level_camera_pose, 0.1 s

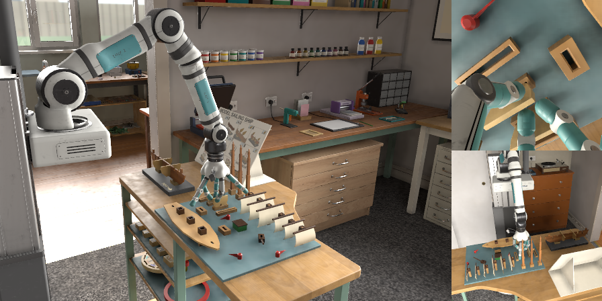R -30 643 1390, 0 100 0, -52 0 86, 17, tips 0 -17 146, 113 -37 129, 10 13 147, -10 13 147, -113 -37 129. Base. Camera 703, 0 31 95, 100 -2 0
R492661598500600500448500586017t500500500i500500500m500500500r500500500l500500500 B500500500

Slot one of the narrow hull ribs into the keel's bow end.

R492662598500600500448500586017i499500501l501500500
